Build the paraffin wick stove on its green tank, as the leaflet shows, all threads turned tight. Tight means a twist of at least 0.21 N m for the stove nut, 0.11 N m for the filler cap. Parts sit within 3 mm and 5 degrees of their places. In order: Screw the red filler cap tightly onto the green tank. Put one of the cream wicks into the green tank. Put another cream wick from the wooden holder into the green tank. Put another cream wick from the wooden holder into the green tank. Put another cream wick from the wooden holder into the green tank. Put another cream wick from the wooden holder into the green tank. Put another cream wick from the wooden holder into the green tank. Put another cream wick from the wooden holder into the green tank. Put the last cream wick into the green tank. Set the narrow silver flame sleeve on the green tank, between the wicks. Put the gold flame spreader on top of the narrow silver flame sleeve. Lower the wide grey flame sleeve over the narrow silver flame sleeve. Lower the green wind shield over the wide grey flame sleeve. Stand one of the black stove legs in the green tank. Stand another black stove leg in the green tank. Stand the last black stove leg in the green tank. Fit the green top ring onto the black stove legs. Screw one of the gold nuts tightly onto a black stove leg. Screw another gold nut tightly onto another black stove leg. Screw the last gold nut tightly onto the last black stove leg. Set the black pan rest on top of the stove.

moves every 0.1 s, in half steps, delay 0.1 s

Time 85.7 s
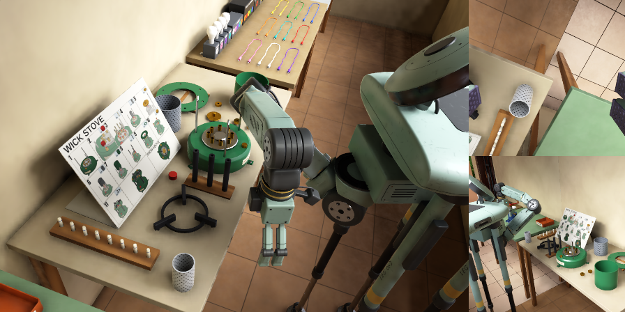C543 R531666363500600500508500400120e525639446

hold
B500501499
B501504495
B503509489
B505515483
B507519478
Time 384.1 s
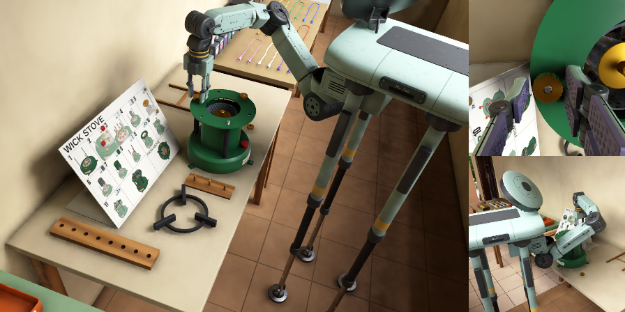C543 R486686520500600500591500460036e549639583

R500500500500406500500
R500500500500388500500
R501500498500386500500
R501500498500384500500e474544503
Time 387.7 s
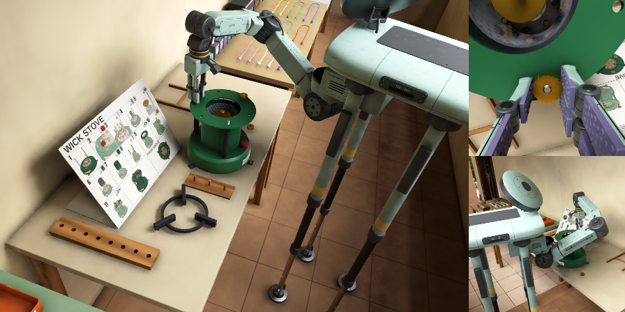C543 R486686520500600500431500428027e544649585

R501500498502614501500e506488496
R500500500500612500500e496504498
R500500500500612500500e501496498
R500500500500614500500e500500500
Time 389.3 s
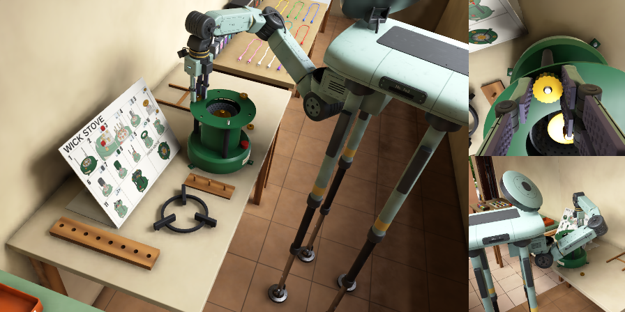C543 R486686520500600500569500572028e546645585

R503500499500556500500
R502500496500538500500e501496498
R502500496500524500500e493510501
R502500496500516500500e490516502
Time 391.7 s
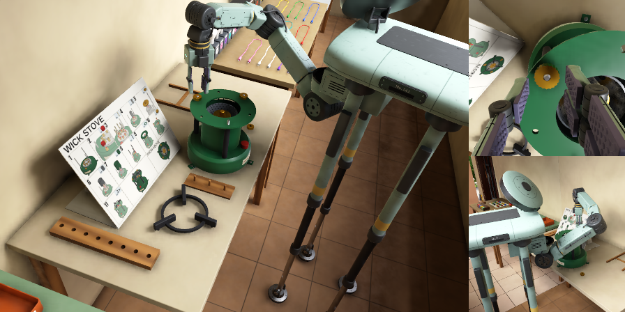C543 R486678520500600500593500537036e546643583

hold
hold
B497503500
B493507500
B486513500
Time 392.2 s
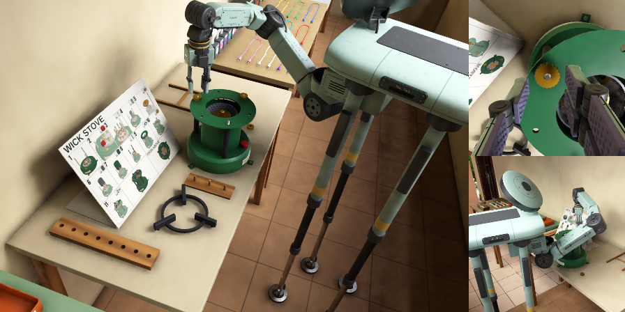C543 R486678519500600500593500537036e546643582

B481519500
B475525500
B471529500
B467533501
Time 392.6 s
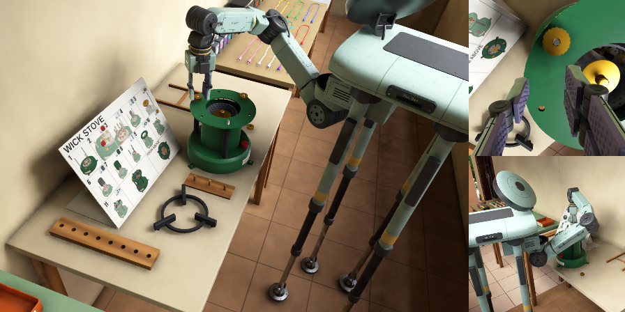C543 R488678508500600500593500537036e547643572

B463537501
B459540500
B457543500
B455544500
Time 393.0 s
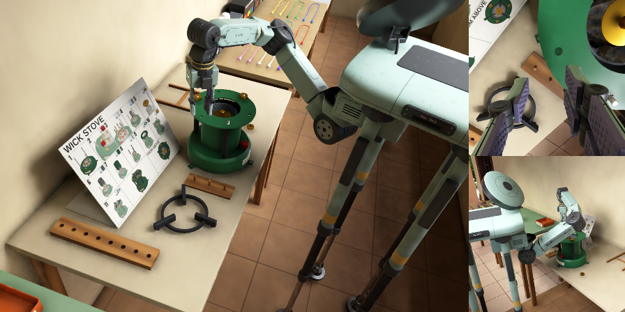C543 R491678486500600500593500537036e550643552

B454545501
B454545501
B455545501
B456544500
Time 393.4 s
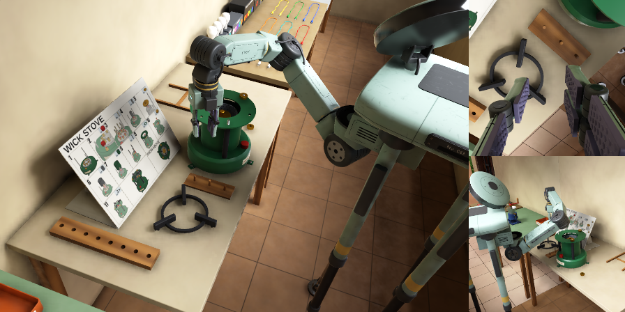C543 R495678459500600500593500537036e554643526

B459541500
B461540500
B464536500
B468532500
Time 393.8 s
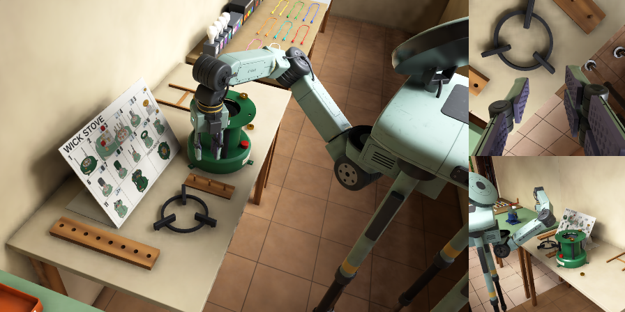C543 R498678436500600500593500537036e557643501

B472527500
B477522501
B482517501
B488512500
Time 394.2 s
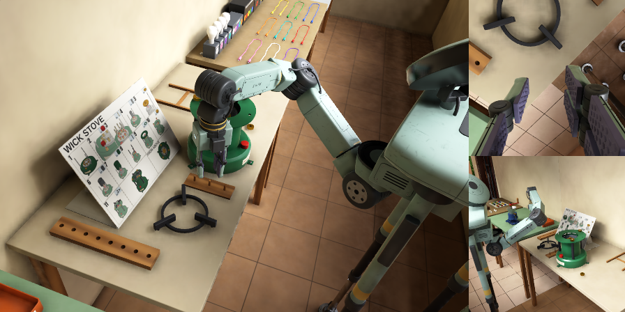C543 R500678420500600500593500538036e559643485

B494506500
hold
hold
hold
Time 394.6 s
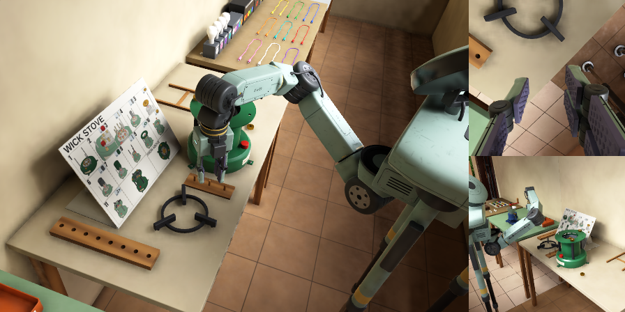C543 R501678417500600500593500538036e560643480

hold
R502500501500500500508
R509500513500494500500
R521502530500488500500
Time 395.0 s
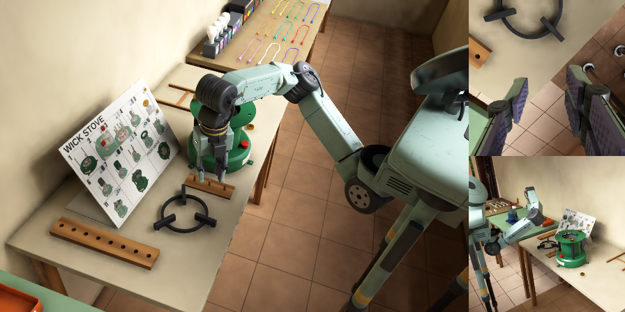C543 R501678417500600500593500538041e560643480

R542502556500476500500
R557502576500466500500
R567502592500460500500e569542568
R567504596500458500500e583534564
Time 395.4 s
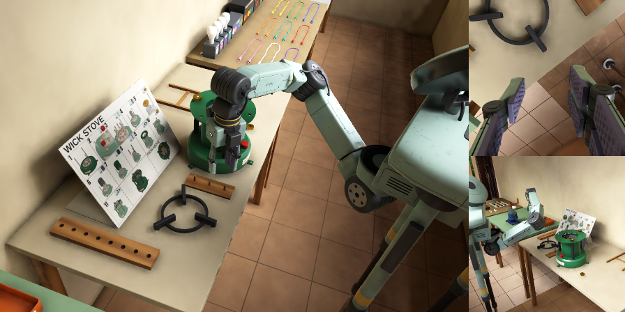C543 R510678429500600500584500554044e568646489

R566504598501456498500e598518555
R564504597501454498500e608502543
R565504602501452498500e614500535
R562504603501452498500e611506528
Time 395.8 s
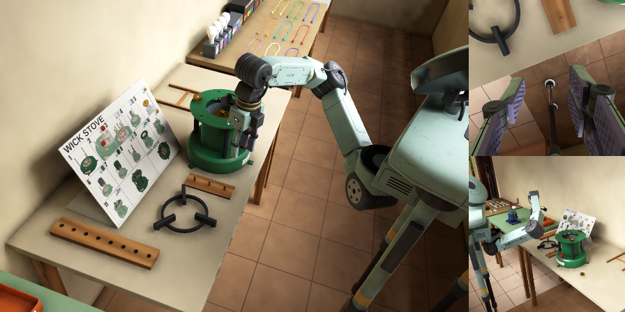C543 R524679449500600500563500578044e587651500

R560502602501452498500e607502518
R556502600501450498500e607498509
R555504604501446498500e603500503
R551504602500444500500e594498494
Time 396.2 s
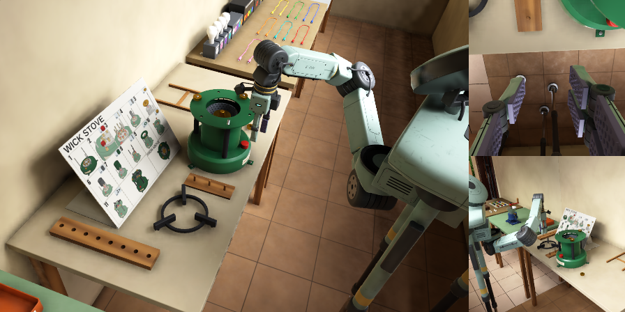C543 R536680470500600500533500595044e610652505

R549504606500442500500e583502493
R545502606502442501500e571502492
R539504605503440499500e558500490
R534506605503438499500e545500490
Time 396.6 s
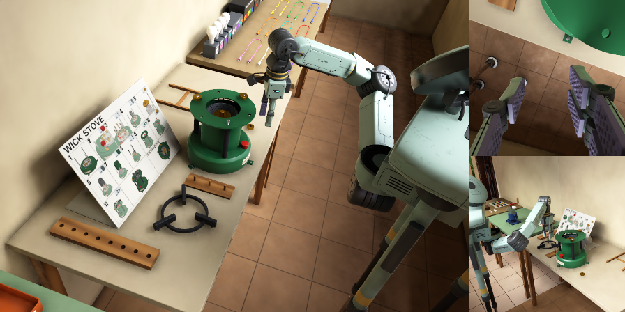C543 R545681492499600500493500600044e627652504

R529518598501438498500e533500491
R522534597500438500500e525514499
R514556591502440501500e520516501
R510570587502440501500e511532510
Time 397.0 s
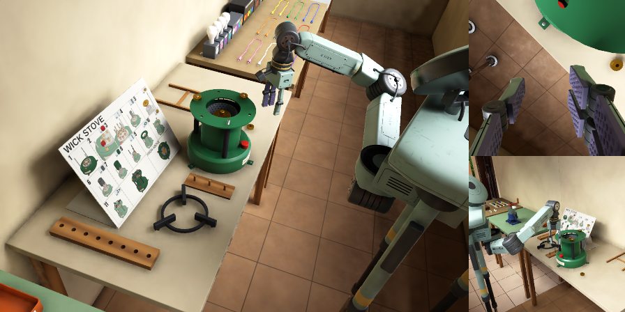C543 R551685512500600499452501588044e635653502

R504578584503440499500e504530511
R498580583502438501500e497530512
R491576580502440501500e484534515
R485574577502440501500e475546519
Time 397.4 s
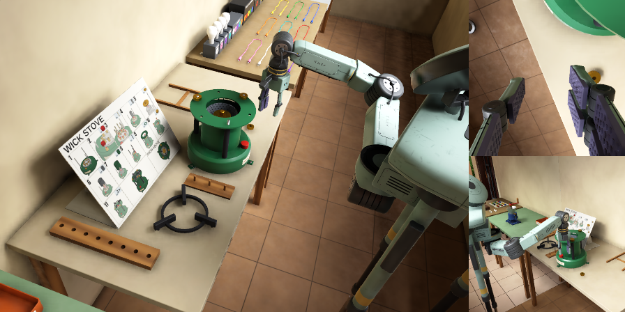C543 R552701530500600499420500560044e636659504

R477578576502438501500
R471582570502438501500
R465584565502438501500
R464580558502442501500
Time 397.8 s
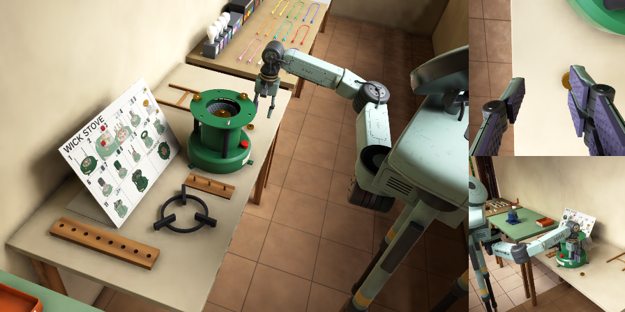C543 R548717545500600499402500521044e630669508

R469562543503456499500
R475542528503470499500
R485520513
R494508504502494501500
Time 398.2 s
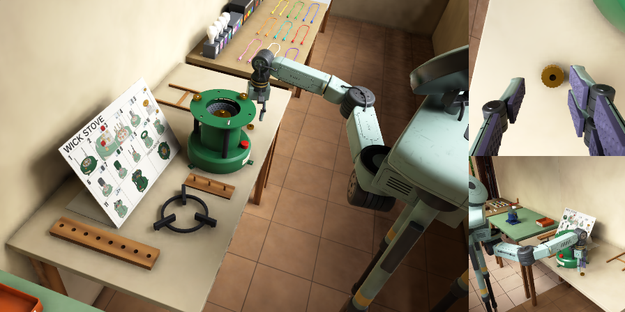C543 R542728553501600499400501493044e622676511

R498500499
hold
hold
hold
R497510501
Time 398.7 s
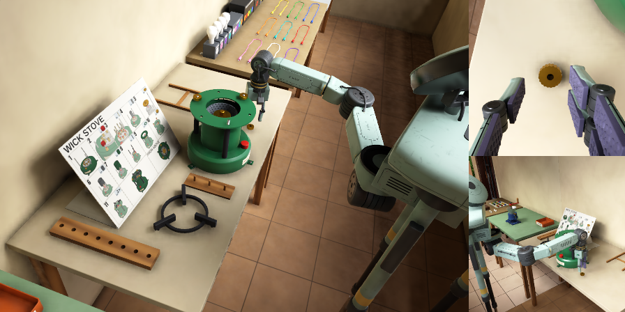C543 R542729553500600500400500492044e621677511

R496524503
R494540504
R496548505
R496542503
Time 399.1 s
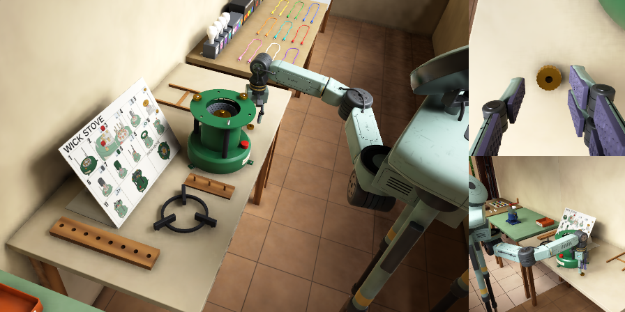C543 R541733554500600500400500492044e621679511

R499526502
R498512499
hold
R500500500
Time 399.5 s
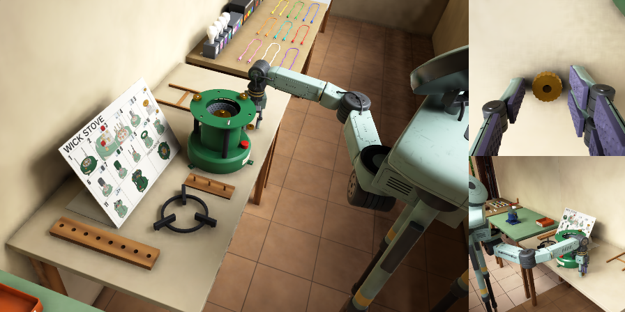C543 R541739554500600500400500492044e620682511

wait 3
R500500500499500502460
R500500500499500502460
R500500500500500500460
R500500500500500500460
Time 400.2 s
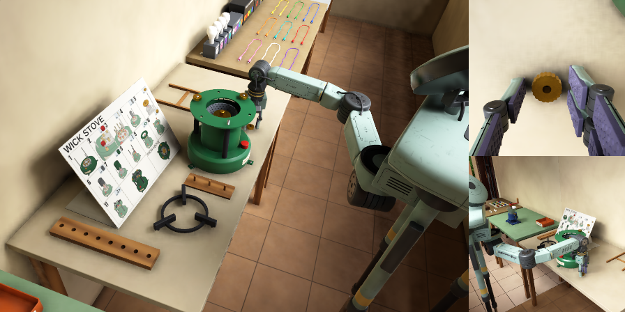C543 R541739554500600500400500492040e621682511

hold
hold
hold
hold
